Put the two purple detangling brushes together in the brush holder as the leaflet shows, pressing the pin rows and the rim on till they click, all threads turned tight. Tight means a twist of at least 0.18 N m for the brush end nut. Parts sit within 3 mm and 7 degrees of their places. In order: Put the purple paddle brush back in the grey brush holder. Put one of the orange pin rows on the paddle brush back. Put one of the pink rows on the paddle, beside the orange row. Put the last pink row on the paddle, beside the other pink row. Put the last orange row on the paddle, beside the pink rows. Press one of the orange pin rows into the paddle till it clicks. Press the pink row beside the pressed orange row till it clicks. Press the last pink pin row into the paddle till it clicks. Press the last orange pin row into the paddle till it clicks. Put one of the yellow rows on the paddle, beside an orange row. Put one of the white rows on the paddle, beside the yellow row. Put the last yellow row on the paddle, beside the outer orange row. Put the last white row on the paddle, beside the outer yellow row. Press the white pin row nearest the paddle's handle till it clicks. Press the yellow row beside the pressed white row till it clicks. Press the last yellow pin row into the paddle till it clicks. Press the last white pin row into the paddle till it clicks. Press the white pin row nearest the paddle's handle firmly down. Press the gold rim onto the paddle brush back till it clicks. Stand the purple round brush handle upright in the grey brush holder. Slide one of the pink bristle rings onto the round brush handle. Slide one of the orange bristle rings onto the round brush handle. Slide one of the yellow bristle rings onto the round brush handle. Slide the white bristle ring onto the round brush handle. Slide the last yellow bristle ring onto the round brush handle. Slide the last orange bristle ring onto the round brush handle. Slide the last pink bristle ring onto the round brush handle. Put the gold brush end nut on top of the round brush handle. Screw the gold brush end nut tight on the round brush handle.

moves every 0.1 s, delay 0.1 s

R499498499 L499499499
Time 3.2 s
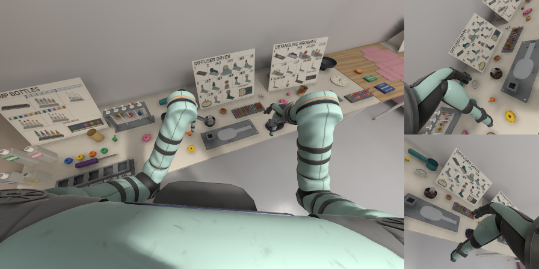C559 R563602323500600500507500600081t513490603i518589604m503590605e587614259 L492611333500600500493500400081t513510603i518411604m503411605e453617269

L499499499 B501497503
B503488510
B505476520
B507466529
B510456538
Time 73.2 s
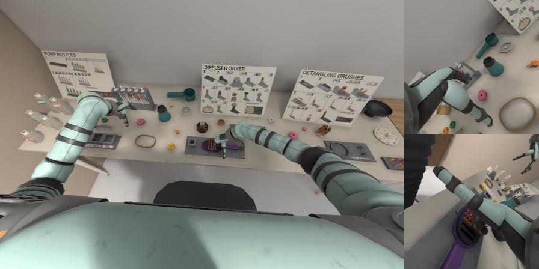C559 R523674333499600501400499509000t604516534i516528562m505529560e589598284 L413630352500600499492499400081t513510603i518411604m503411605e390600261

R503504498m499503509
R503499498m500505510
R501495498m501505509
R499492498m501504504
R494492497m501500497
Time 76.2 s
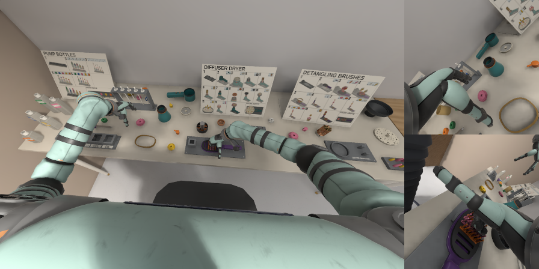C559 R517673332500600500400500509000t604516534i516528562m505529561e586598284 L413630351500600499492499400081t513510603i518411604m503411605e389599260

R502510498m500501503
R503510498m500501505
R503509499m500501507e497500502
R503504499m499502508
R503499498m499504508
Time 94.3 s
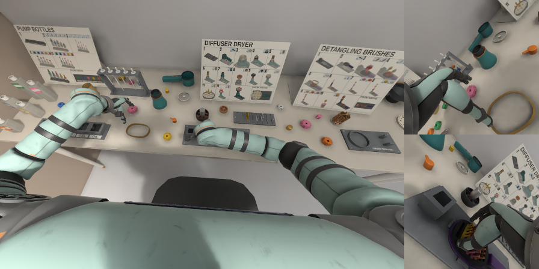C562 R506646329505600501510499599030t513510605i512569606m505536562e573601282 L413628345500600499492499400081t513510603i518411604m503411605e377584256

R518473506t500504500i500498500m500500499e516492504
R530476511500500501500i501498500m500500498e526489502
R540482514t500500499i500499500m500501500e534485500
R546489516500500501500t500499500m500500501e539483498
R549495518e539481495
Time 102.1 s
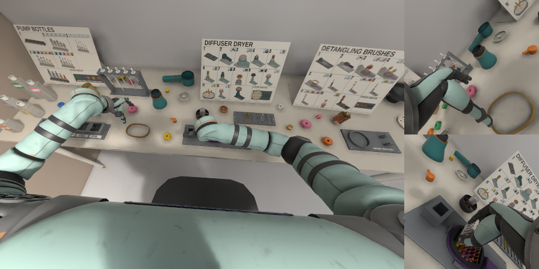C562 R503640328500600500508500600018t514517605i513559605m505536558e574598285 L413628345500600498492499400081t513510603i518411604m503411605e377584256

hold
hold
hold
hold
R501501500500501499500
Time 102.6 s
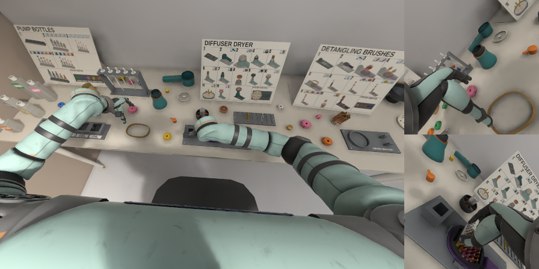C562 R503640328500600500507500600018t513517604i513559605m505536558e574598285 L413628345500600498492499400081t513510603i518411604m503411605e378584256

R501503500499501498500
R501507500498500497500
R501511500498500497500
R501511500499500498500
R501509499
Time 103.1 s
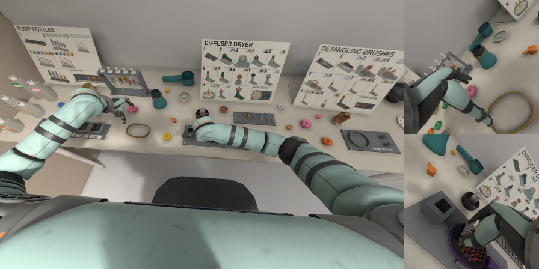C562 R503644329504600497508502600018t513517604i513559605m505536558e572599285 L413628345500600499492499400081t513510603i518411604m503411605e378584256

R501507499
R501504499
R501502499
R500501499
hold
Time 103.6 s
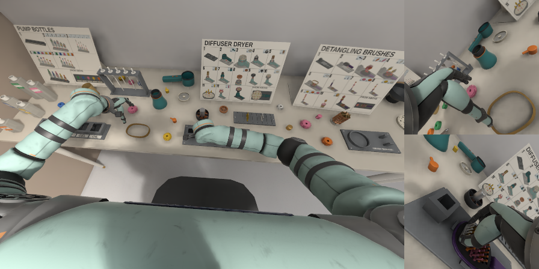C562 R503648329505600497508502600018t513517604i513559605m505536558e572599285 L413628345500600499492499400081t513510603i518411604m503411605e377584256

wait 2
Rt500501500i500499500
Rt500499500i500499500
R501499499i500501500
Rt500498500i500502500
Rt500498500i500503500
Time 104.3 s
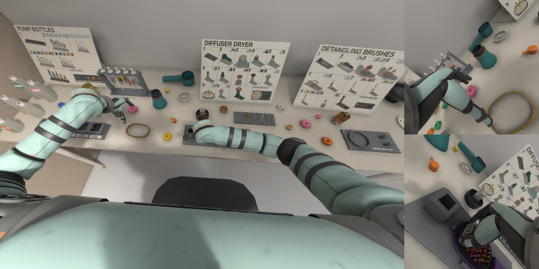C562 R503648329505600497508502600020t513516604i513560605m505536558e571599285 L413628345500600499492499400081t513510603i518411604m503411605e377584256

Rt500497500i500503500
Ri500504500m500500502
Rm500500503
Rm500500503
Ri500501500
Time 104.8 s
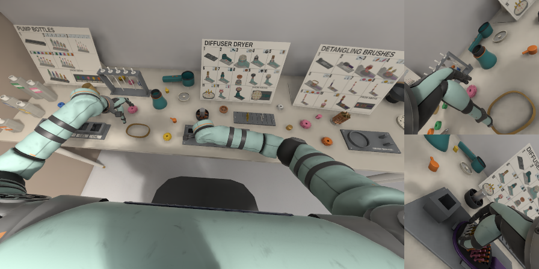C562 R503648329505600497508502600025t513513604i513565605m505536561e571599285 L413628345500600499492499400081t513510603i518411604m503411605e377584256

Ri500501500m500500501
Rm500500501
Rt499500500
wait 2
R501493499t500496500i500504500
R502487500
R507480502e506494505
R514475505t500498500e513491506
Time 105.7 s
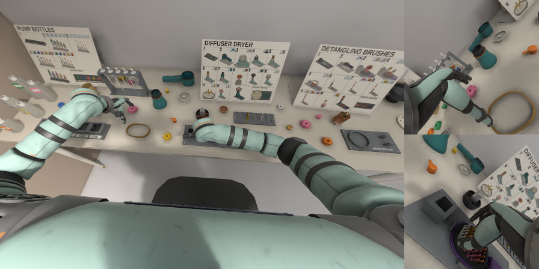C562 R504644329505600497508502600030t513510604i513569605m505536562e572599285 L413628345500600499492499400081t513510603i518411604m503411605e378584256

R525476510e521489505
R534481515500500501500e528487503
R539487517e533486500
R542493518501500501500e533486497
R544497519501501501500e533485495
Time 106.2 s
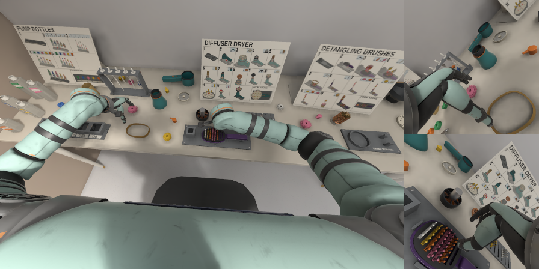C562 R520635337503600498508502600032t512509604i513570605m505536562e585593286 L413628345500600499492499400081t513510603i518411604m503411605e377584256

R544498519
R544498519501500501500
R544499519
R543502519501500501500
R541506518
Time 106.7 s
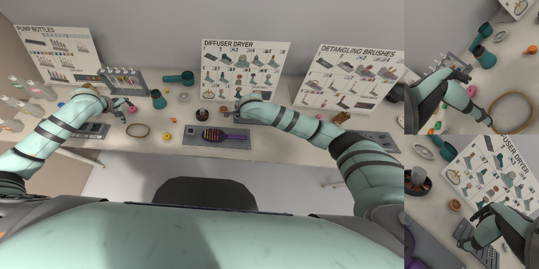C562 R544635348502600499508501600032t512509604i513570605m505536562e602585282 L413628345500600499492499400081t513510603i518411604m503411605e377584256

R538512516501500501500
R532517513
R523515509
R515511505
R507505502
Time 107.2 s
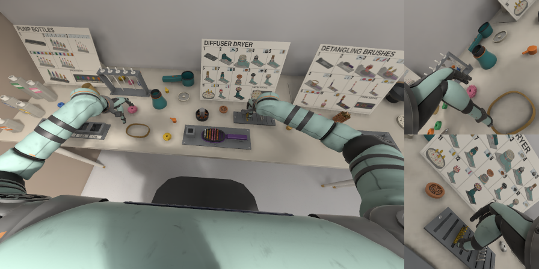C562 R561642356501600500508500600032t512509604i513570605m505536562e608583278 L413628345500600499492499400081t513510603i518411604m503411605e377584256

hold
hold
hold
R501499499500500501500
hold
hold
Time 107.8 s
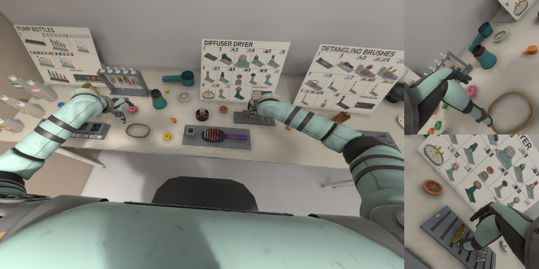C562 R562643356500600500508500600032t512509604i513570605m505536562e608583278 L413628345500600499492499400081t513510603i518411604m503411605e377584256

hold
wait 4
R500501499e499499502
R500504498e498500502
R500507499e497503500
R500510499501501500500e496505500
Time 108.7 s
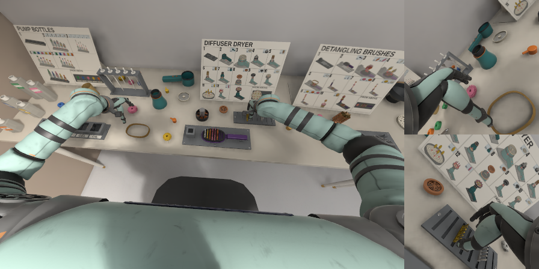C562 R562645356500600500508500600032t512509604i513570605m505536562e608583278 L413628345500600499492499400081t513510603i518411604m503411605e377584256

R501510498e496506500
R500508498500500500500
R500506499
R501504500
hold
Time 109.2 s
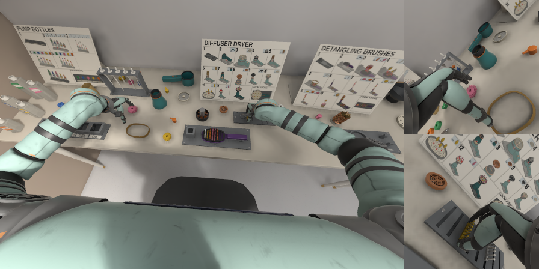C562 R562650356500600500509500600032t512509604i513570605m505536562e606585278 L413628345500600499492499400081t513510603i518411604m503411605e377584256

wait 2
Rt500506500i500495500
hold
Ri500495500
Rt500504500i500495500
Rt500499500i500499500
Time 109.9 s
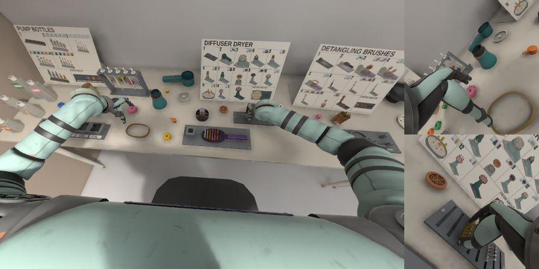C562 R562651356500600500509500600025t513513604i513565605m505536562e606586278 L413628345500600499492499400081t513510603i518411604m503411605e377584256

Rt500502500i500497500m500500499
Ri500498500m500500498
Rt500504500i500497500
Rt500505500m500500498
Ri500497499m500500498
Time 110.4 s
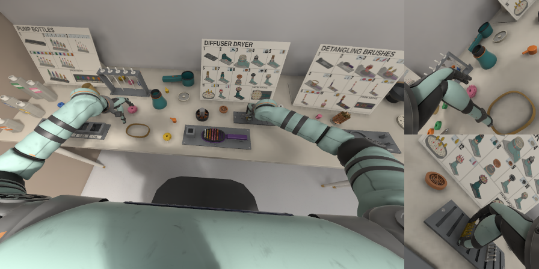C562 R562651356500600500509500600024t513513605i513564606m505536561e606586278 L413628345500600499492499400081t513510603i518411604m503411605e377584256

Ri500496499
R500495499
R500489499
R497482496
R491478492
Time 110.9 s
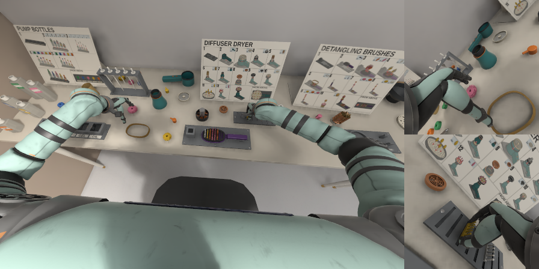C562 R561648356500600500509500600023t512514605i512564605m505536559e607584277 L413628345500600498492499400081t513510603i518411604m503411605e377584256

R481480485
R470485477
R463491472
R460495470
R459496469e482515503
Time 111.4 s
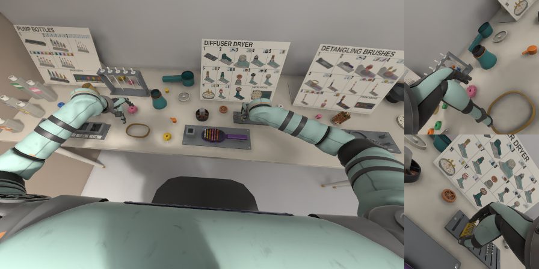C562 R549640347500600501509499600023t512514605i512564605m505536559e606586277 L413628345500600499492499400081t513510603i518411604m503411605e377584256

R458496469e479515504
R460497470
R464498472
R472499478
R482500486500499500500
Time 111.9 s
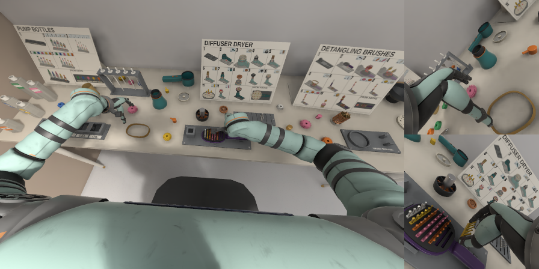C562 R527639330500600500509500600023t512514605i512564605m505536559e594596278 L413628345500600498492499400081t513510603i518411604m503411605e377584256

R492501493
R498500497
hold
hold
hold
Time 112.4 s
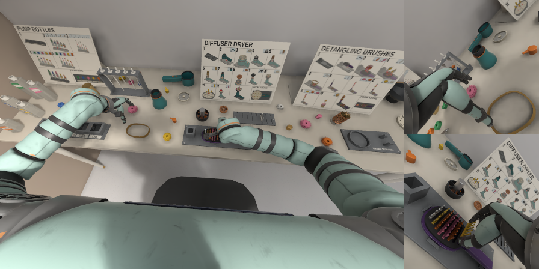C562 R522640327500600500508500600023t512514605i512564605m505536559e590599277 L413628345500600499492499400081t513510603i518411604m503411605e377584256

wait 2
R501501499499500499500
R501504500499501498500
R500508500499501498500
R500511499499500498500
R501511499499500499500e498500502
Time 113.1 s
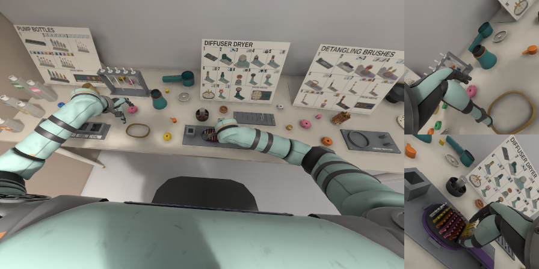C562 R522643327503600499509501600023t512514605i512564605m505536559e589600277 L413628345500600499492499400081t513510603i518411604m503411605e377584256

R501509499e499499502
R501506499
R500504499
R501503499
R501501499
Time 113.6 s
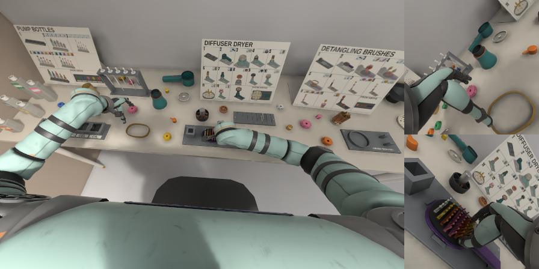C562 R522648327504600498509502600023t512514605i512564605m505536559e588600277 L413628345500600499492499400081t513510603i518411604m503411605e377584256

hold
hold
Rt500503499i501497500
Rt500501500i500499500
Rt500499500i500501500
Rt500498500i500501500
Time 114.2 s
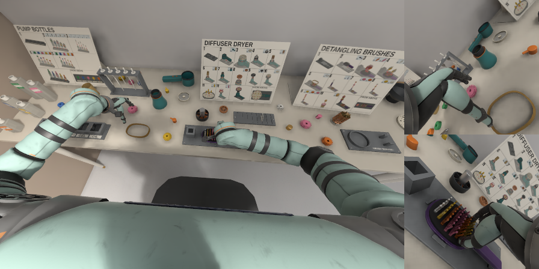C562 R522648327503600498509502600024t512514605i512564605m505536559e588600277 L413628345500600499492499400081t513510603i518411604m503411605e377584256

Rt500498500i500502500
Rt500497500i500503500
Rt500495500i500505500m500500501
Rt500496500m500500502
Rm500500503
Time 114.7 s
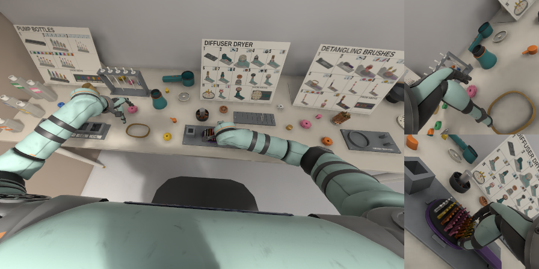C562 R522648327503600498509502600030t512510605i512569605m505536559e588600277 L413628345500600499492499400081t513510603i518411604m503411605e377584256

hold
hold
hold
R501494499i500499500m500500501
R502487500t501503500i501496500m500500499
R507480502t500502500i500497500m500500501
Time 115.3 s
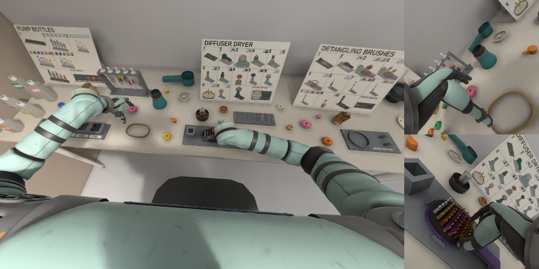C562 R522646327503600498509502600032t512508605i512570605m505536562e588600277 L413628345500600499492499400081t513510603i518411604m503411605e377584256

R514475505
R525476511t500503500i500497500m500500499e520484503
R534481515t500499500i500499500m500501500e527480502
R540488517501500501500t500503500i500497500m500500499e531479497
R543493518t500502500i500501500m500500501
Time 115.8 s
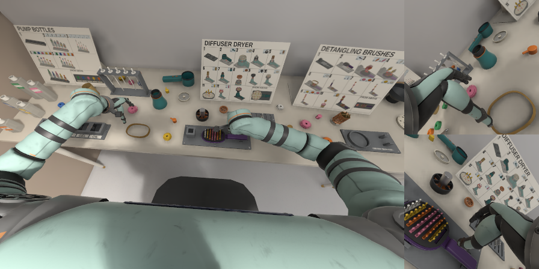C562 R534636333503600498509502600028t512511605i513566605m505537562e597593278 L413628345500600499492499400081t513510603i518411604m503411605e377584256

R545496519t500503500i500497500m500500499
R545498519t500501500i500501500m500500501
R544499520501500501500
R544500519m500500501
R544501518501500501500
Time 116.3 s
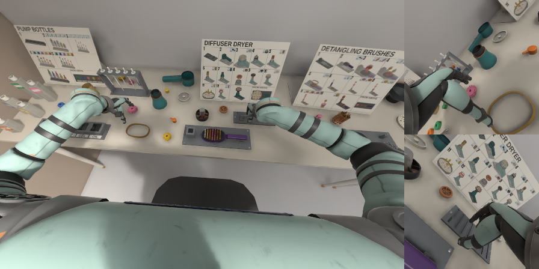C562 R558635344502600499509501600026t513513605i513565605m505536562e612583274 L413628345500600499492499400081t513510603i518411604m503411605e377584256

R542505518
R538512516
R533516514501500501500e503497498
R523515510e501499500
R514511506
